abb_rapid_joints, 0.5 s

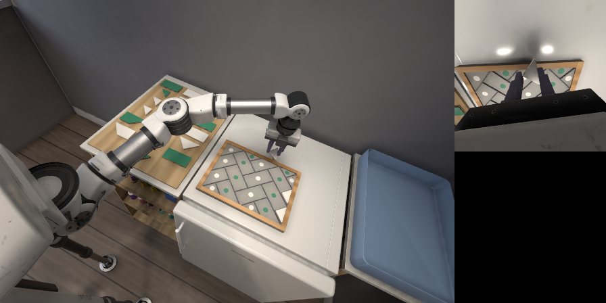R joints -4 105 88 54 79 100 103, 836 -266 923, 0 0 -100, 43 -90 0, 30. Torso joints 504. Base. Camera 302 -382 1537, 52 31 -80, 65 -75 13
MoveAbsJ [-3.9,104.7,88.0,54.1,79.0,100.3,102.8], vmax, fine, tool0;
g_MoveTo 30.5;
Set_torso [503.9];
Set_base [0.0,0.0,0.0];

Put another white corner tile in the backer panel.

MoveAbsJ [12.2,102.4,90.4,39.9,81.6,99.2,111.4], vmax, fine, tool0;
g_MoveTo 20.3;
